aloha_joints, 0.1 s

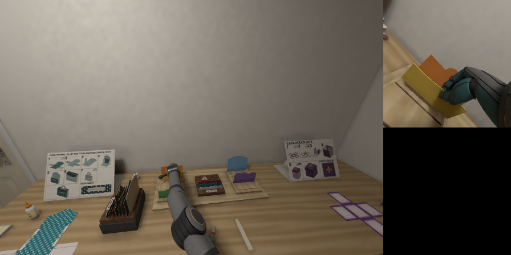R joints -36 74 -49 40 39 26 11, 740 204 112, 27 0 -96, 96 2 27, 0, tips 14 34 104, 18 43 105, 3 45 104. Torso joints 533. Base. Camera 33 150 743, 92 -10 -38, -11 -99 0
[-0.631, 1.297, -0.861, 0.707, 0.677, 0.453, 0.197, 0.00, 0.014, 0.034, 0.104, 0.018, 0.043, 0.105, 0.003, 0.045, 0.104, 0.533, 0.000, 0.000, 0.000]

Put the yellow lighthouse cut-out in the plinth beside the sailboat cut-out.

[-0.631, 1.260, -0.835, 0.766, 0.683, 0.432, 0.149, 0.01, 0.015, 0.043, 0.101, 0.017, 0.036, 0.102, 0.003, 0.043, 0.103, 0.533, 0.000, 0.000, 0.000]
